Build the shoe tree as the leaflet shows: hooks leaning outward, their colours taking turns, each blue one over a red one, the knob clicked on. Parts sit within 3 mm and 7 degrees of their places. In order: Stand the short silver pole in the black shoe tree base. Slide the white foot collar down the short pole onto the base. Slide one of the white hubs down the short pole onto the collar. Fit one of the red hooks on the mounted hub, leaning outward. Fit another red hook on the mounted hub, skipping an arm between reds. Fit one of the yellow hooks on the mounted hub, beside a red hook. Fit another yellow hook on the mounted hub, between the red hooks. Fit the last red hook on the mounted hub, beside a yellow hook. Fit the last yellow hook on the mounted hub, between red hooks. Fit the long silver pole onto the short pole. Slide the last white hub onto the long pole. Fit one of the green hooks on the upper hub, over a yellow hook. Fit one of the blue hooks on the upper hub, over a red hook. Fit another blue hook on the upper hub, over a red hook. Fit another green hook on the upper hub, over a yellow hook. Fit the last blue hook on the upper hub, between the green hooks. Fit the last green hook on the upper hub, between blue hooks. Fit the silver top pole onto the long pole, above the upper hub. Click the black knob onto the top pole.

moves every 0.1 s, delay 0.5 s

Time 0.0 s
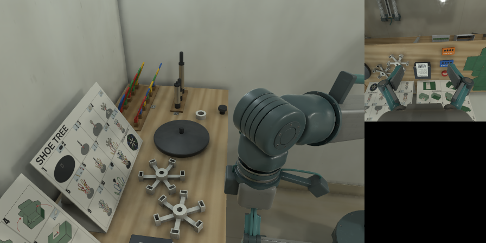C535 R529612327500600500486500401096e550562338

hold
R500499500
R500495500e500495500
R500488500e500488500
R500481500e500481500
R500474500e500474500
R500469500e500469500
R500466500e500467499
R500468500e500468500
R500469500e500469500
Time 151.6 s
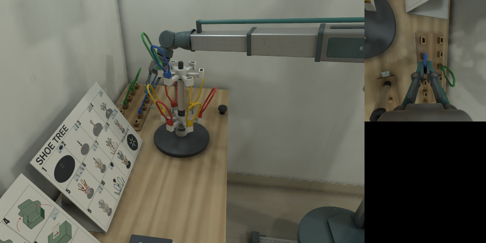C535 R464649516458588480410460513005e511596516

R500494500
R500488500
R500482500
R500472500
R502461500
R505446499
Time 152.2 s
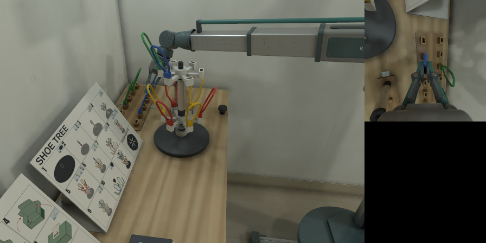C535 R464649516458588480409460513005e511595516

R511434498500499499500
R517425496
R523423494
R528425492500499499500
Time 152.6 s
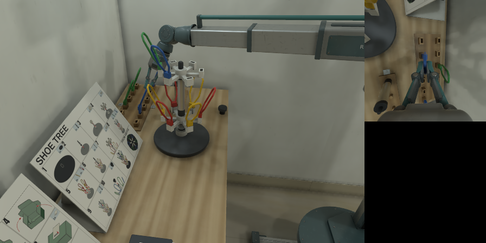C535 R464641516458588480410460513005e511588516

R531428491
R534430489500499499500
R536430486500499499500
R538431483500499498500
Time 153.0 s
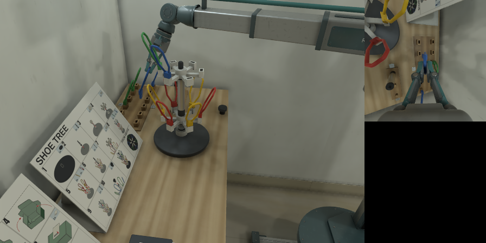C535 R470615514459589480409460512005e515568515

R540433479
R542440476
R544449471500499499500
R547460466
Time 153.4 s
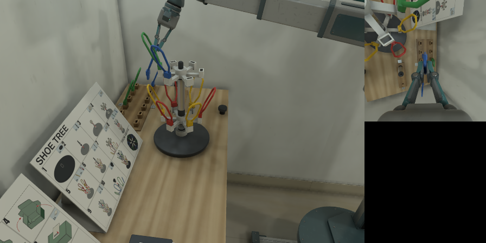C535 R480594511459589480409461512005e525547512

R549470461500499498500
R552480457
R554489454
R555498452
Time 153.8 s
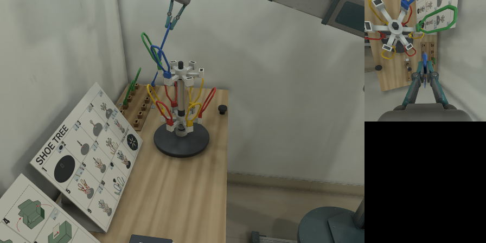C535 R495572502461590480408462511005e537529505

R553504453
R542510462500499499500
R529512473
R515512486
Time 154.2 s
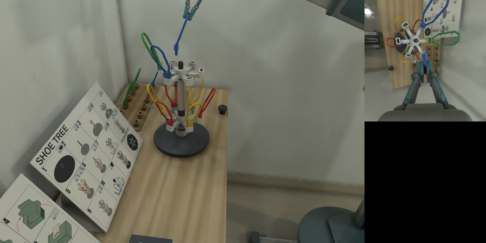C535 R512565488462590480407464510005e553522492

R506510494
R502506499
R500503500
hold
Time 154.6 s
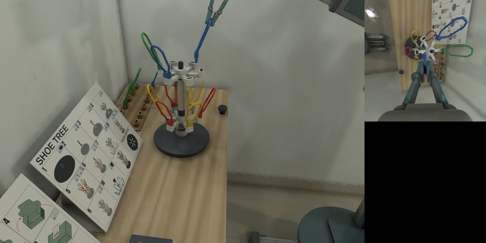C535 R525568476463591480407464510005e568525480

hold
hold
R501502499499501500500
R501503499
